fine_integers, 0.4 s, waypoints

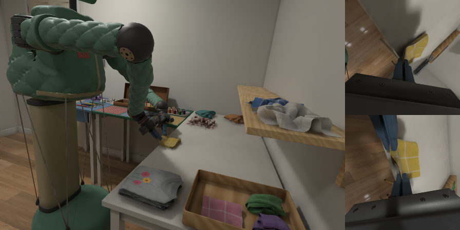R 575 67 811, 69 14 -71, 72 -5 69, 3. L 575 151 810, 39 -65 -66, 60 -37 71, 3. Base. Camera 931 -850 1213, -29 92 -25, 94 32 8
57537,6696,81146,18146,18257,8837,313,57452,15148,81042,20761,9651,1105,325,0,0,0

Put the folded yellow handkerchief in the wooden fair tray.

66484,4520,91159,18342,18728,8562,0,66270,12969,91108,21187,10427,851,0,6,-3,-1
